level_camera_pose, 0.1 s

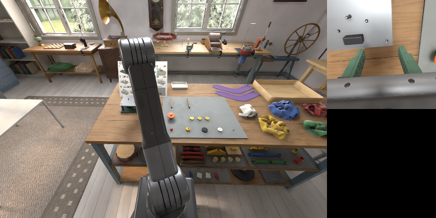R -128 530 738, 0 100 0, 100 0 -3, 60. Base. Head 3 41. Camera 679, 0 66 75, 100 0 0
R468633435500600500600500497060 B500500500 E500500

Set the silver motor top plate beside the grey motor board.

R457633437500600500600500497060 E499500
